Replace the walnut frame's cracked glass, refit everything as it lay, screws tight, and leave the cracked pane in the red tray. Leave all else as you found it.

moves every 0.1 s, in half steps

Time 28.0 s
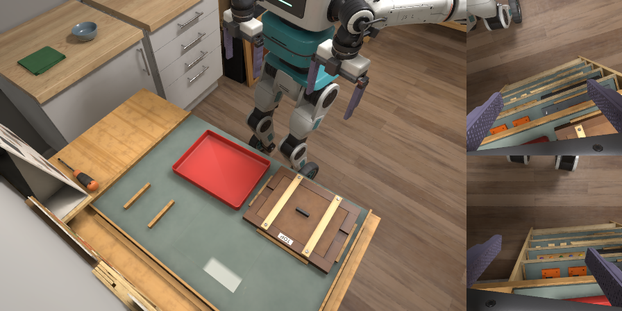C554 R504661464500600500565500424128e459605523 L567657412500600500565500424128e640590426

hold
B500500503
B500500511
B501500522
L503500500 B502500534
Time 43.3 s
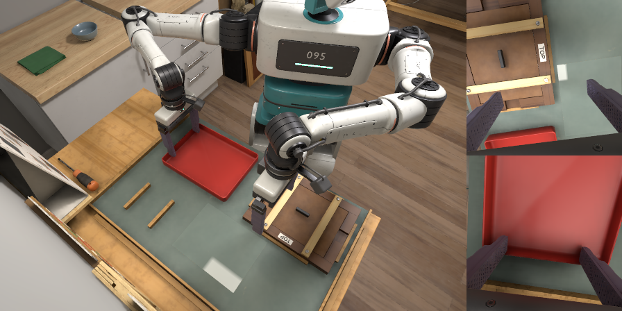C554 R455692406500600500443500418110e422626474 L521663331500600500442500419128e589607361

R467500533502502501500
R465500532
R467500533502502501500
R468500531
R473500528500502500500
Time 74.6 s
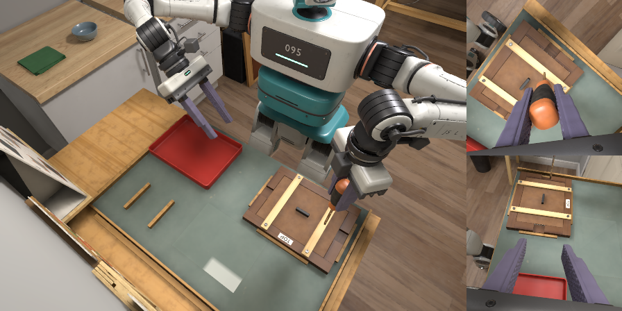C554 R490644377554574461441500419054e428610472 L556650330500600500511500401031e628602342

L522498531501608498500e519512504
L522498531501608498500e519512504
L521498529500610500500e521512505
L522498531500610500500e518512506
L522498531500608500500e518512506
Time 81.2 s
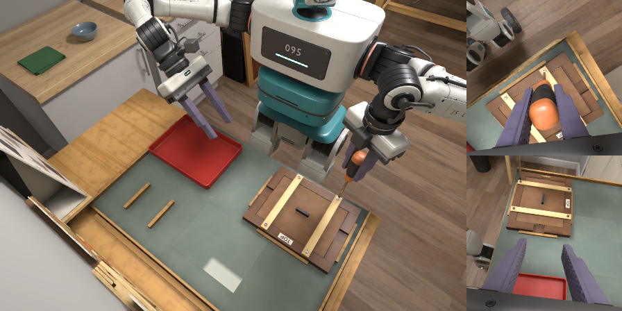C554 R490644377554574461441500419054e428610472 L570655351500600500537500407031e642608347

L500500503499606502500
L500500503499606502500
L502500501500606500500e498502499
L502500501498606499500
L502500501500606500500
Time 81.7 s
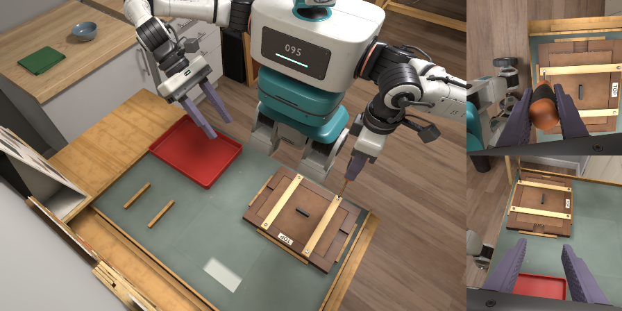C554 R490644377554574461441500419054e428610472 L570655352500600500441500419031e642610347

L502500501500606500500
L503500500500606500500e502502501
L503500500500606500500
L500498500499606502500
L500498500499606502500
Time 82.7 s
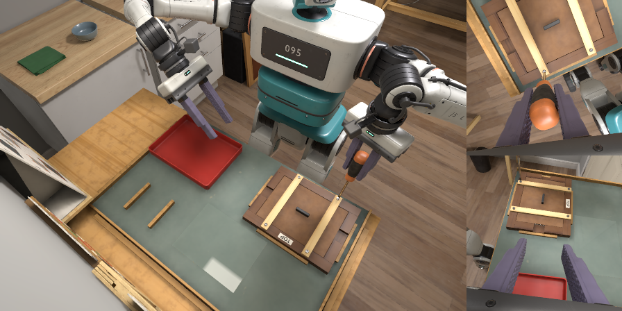C554 R490644377554574461441500419054e428610472 L571656352500600500441500581031e642613346

L500512500500486500500
L500508500500462500500
L499506502500426500500
L499506502500396500500e503494502
L499506502500386500500
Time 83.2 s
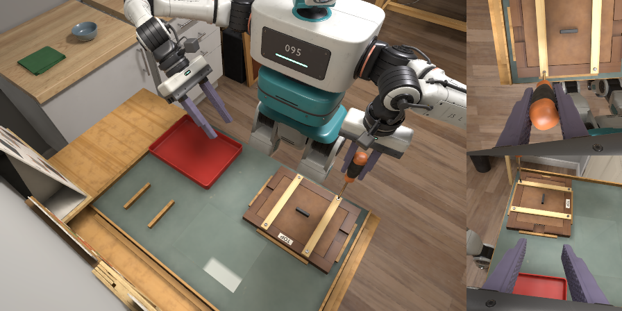C554 R490644377554574461441500419054e428610472 L571657352500600500409500542031e642613346

L497506500500384500500
L498506499503382500500
L498506499502382501500e502494504
L498506499500382500500
L497506500500382500500
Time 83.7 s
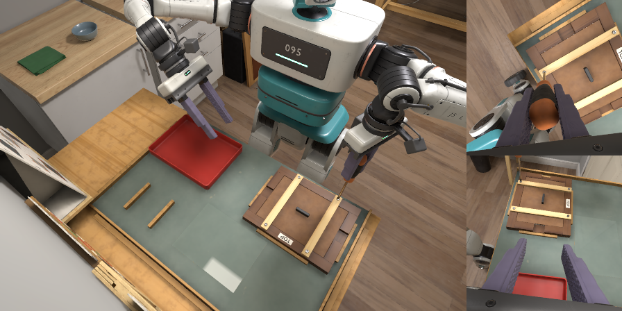C554 R490644377554574461441500419054e428610472 L571657352500600500422500438031e642611347

L498506499501382498500e502494501
L498506499500382500500
L500506497500382500500
L500506497502382501500e502494504
L500506497502382501500
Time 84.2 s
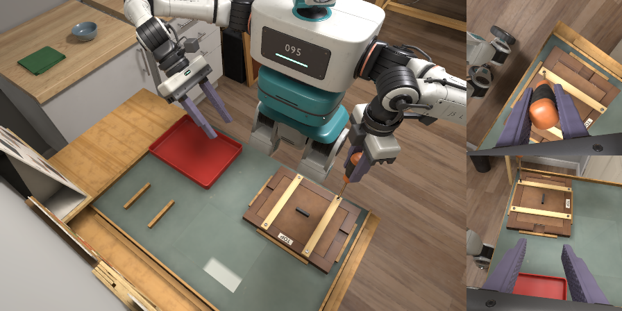C554 R490644377554574461441500419054e428610472 L570657351500600500522500402031e643609347

L501506498500382500500
L501506498500382500500
L501506498502382501500e505494506
L501506498502382501500
L503506500500382500500
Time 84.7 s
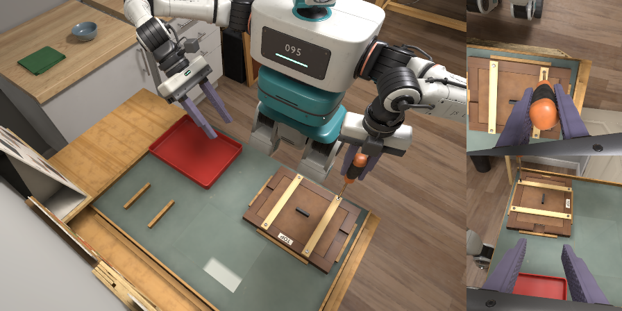C554 R490644377554574461441500419054e428610472 L571657351500600500597500476031e643608348

L503506500500382500500
L503506500502386501500
L501506498502412501500e504494505
L500506500500444500500
L500506500500472500500
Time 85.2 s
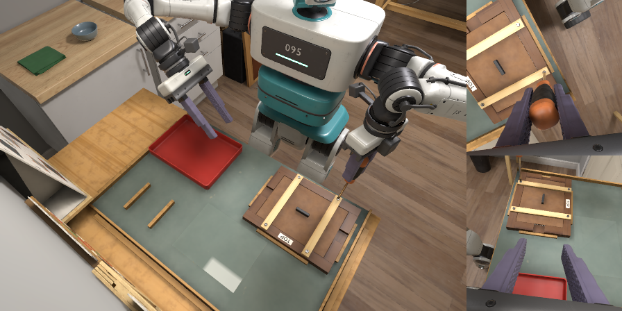C554 R490644377554574461441500419054e428610472 L571657351500600500581500559031e644607349

L500506500
hold
hold
L500498500
L500490500500504500500
L500488500500532500500
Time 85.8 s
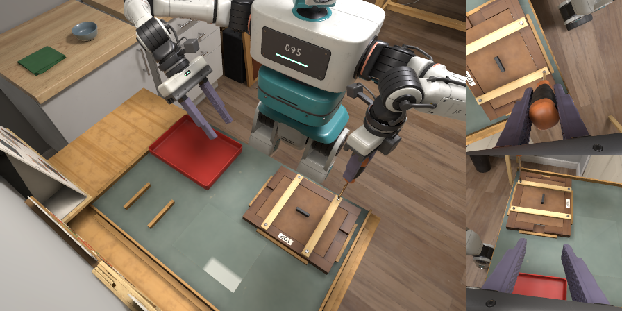C554 R490644377554574461441500419054e428610472 L571656351500600500579500561031e644607349

L497494500500564500500
L497498500500588500500
L498500499500600500500
L500500500500604500500e497498500
L499500502500606500500
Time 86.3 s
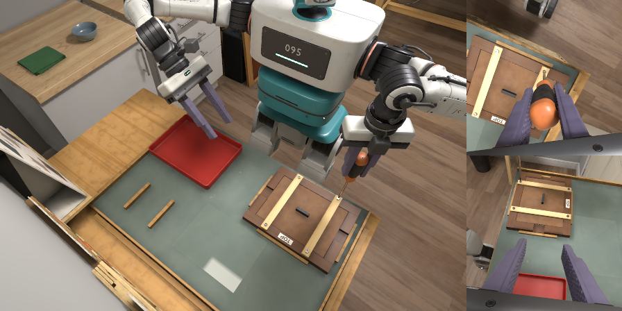C554 R490644377554574461441500419054e428610472 L571655351500600500599500484031e643607348

L497498500500606500500
L499500502500606500500
L499500502500606500500
L499500502500606500500
L499500502500606500500e498500499
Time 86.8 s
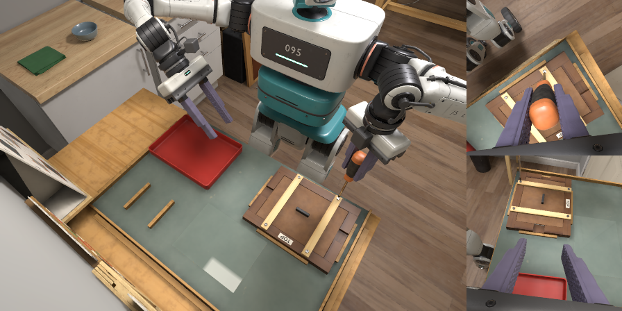C554 R490644377554574461441500419054e428610472 L570655351500600501538501407031e642609347

L500500503500606500500
L500498503499606502500
L502500501499606502500
L503500500500606500500e500500500
L502500501500606500500
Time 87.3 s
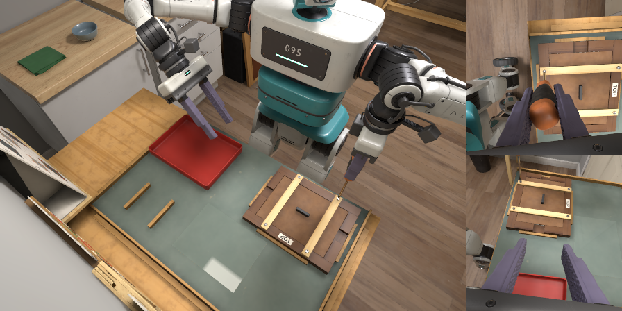C554 R490644377554574461441500419054e428610472 L571655352500600501441500419031e642610346

L502500501499606502500
L502500501499606502500
L502500501500606500500
L503500500498606499500
L501500498500606500500e503504500
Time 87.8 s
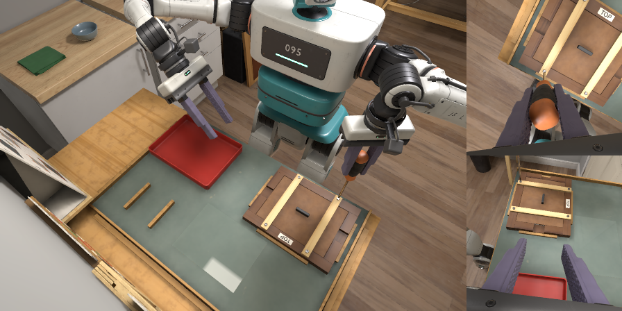C554 R490644377554574461441500419054e428610472 L571655352500600500400500508031e642612346

L501500498500606500500
L501498498499606502500
L501500498500598500500
L500506500500560500500
L500512500500516500500e505498503
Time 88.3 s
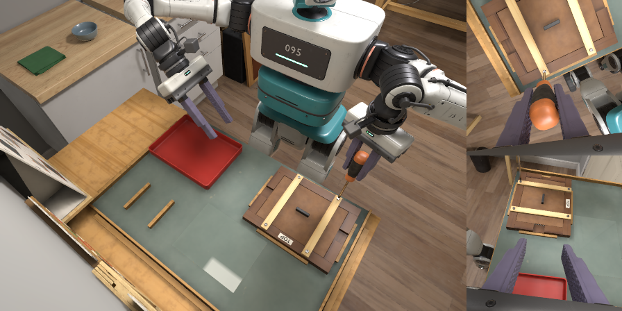C554 R490644377554574461441500419054e428610472 L571656352500600500441500581031e641614345

L500510500500484500500
L499508502500462500500
L499506502500428500500
L499506502500398500500
L499506502502386501500
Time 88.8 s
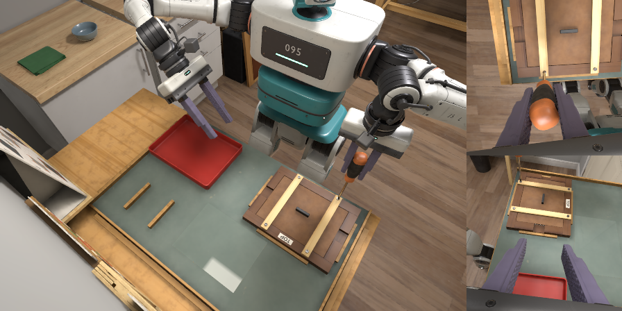C554 R490644377554574461441500419054e428610472 L571657352500600500414500551031e642613346

L499506502502382501500e507496505
L497506500500382500500
L497506500500382500500
L498506499500382500500e503494502
L498506499502382501500
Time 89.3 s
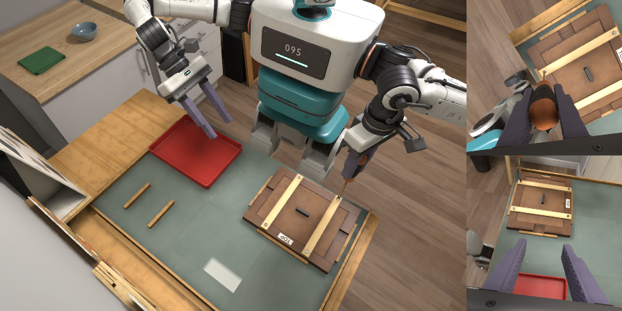C554 R490644377554574461441500419054e428610472 L571657352500600500422500437031e642612346

L498506499502382501500
L498506499501382498500
L500506497501382498500e500492503
L500506497500382500500
L501506498500382500500
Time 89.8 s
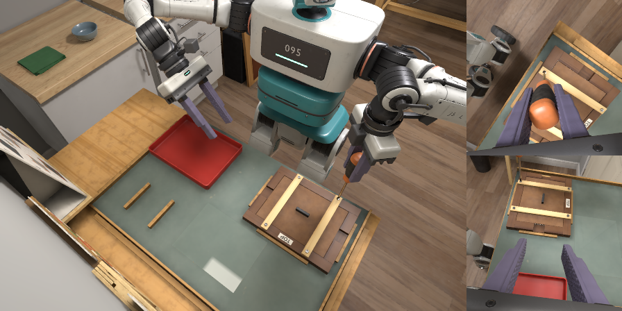C554 R490644377554574461441500419054e428610472 L570657351500600500522500403031e642610347

L501506498500384500500
L501506498502382501500e504494505
L501506498502382501500
L501506498500382500500
L501506498501382498500
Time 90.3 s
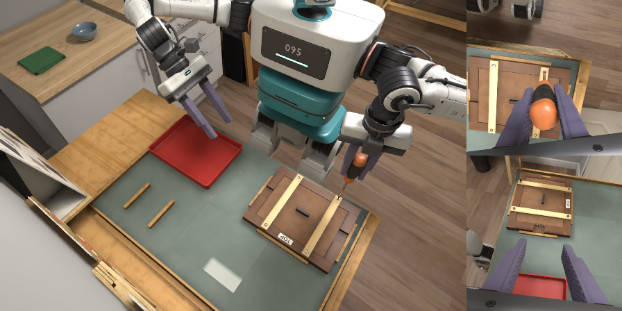C554 R490644377554574461441500419054e428610472 L571657351500600500597500477031e643609347

L503506500502382501500e505496506
L503506500502388501500
L503506500500414500500
L502506501500444500500
L500506500500472500500
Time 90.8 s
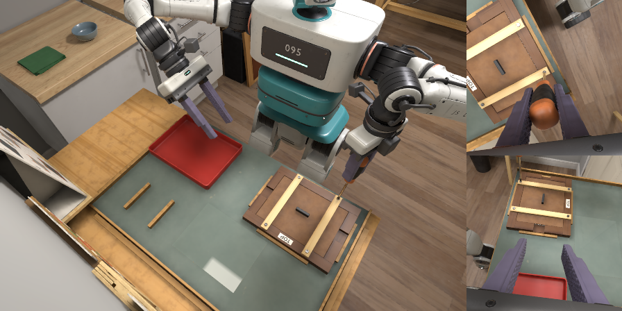C554 R490644377554574461441500419054e428610472 L571657351500600500580500559031e644608348

L500506500
hold
hold
L500498500
L500490500500506500500
L500488500500532500500
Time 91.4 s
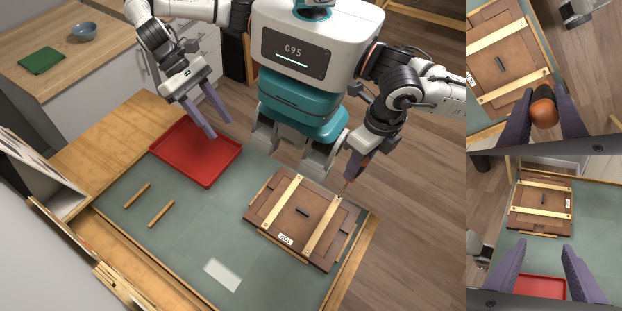C554 R490644377554574461441500419054e428610472 L571655351500600500581500558031e644608348

L500494500500564500500
L497498500500588500500e498498499
L497500500500600500500
L497500500500604500500
L500500500500606500500
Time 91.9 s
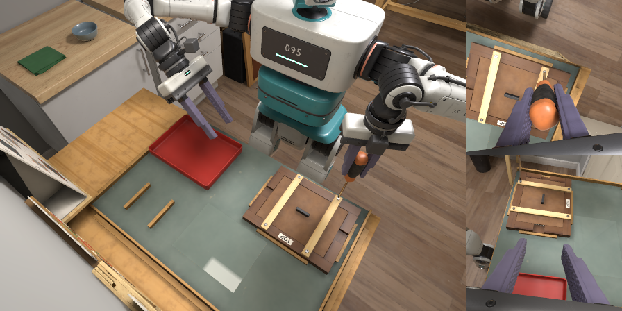C554 R490644377554574461441500419054e428610472 L570655351500600500596500474031e643608347

L499498502500606500500e497502498
L499500502500606500500
L499500502500606500500
L499500502500606500500e500504497
L499500502500606500500
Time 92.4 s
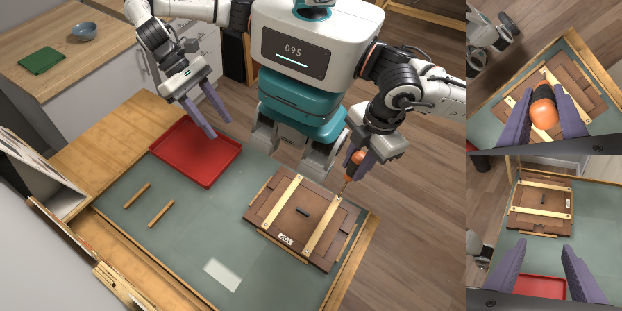C554 R490644377554574461441500419054e428610472 L570655351500600501528501404031e642609347

L500500503498606499500
L502500501499606502500e499500502
L502500501500606500500
L502498501500606500500
L502500501500606500500
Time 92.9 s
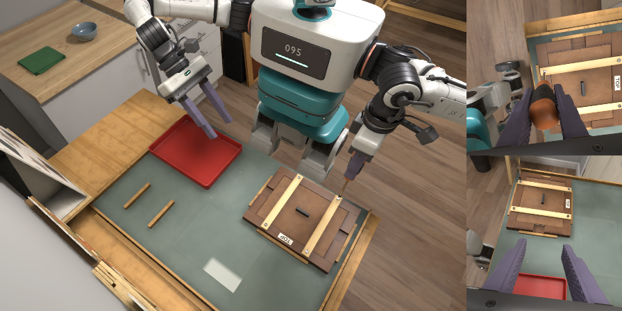C554 R490644377554574461441500419054e428610472 L571655352500600500441500419031e642611346

L502500501499606502500
L502500501499606502500
L503500500500606500500e502500501
L501500498500606500500
L501498498500606500500
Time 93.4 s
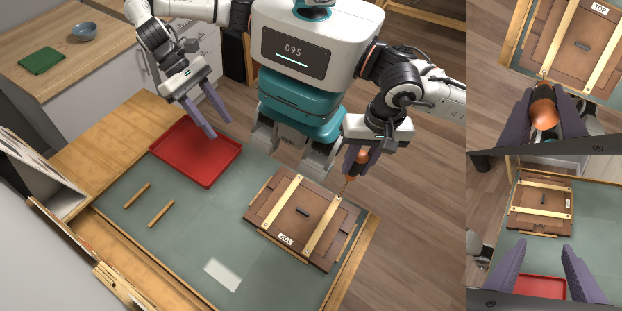C554 R490644377554574461441500419054e428610472 L571655352500600500402500518031e642612346

L503500500500606500500
L501500498500604500500
L501500498500596500500e500502500
L500506500500560500500
L500510500
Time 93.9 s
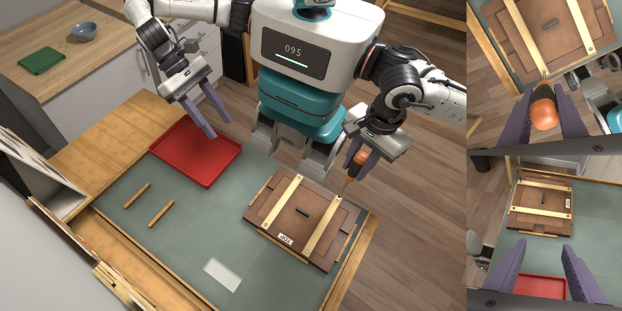C554 R490644377554574461441500419054e428610472 L571656352500600500442500581031e641614346

L500512500500486500500
L499508502500460500500
L499506502500428500500
L499506502500398500500
L499506502500384500500e503494502
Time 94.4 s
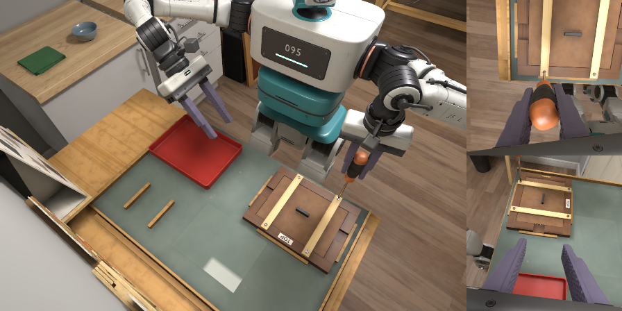C554 R490644377554574461441500419054e428610472 L571657352500600500405500531031e642614346

L497506500500382500500
L497506500500382500500
L498506499500382500500
L498506499502382501500e504492505
L498506499500382500500
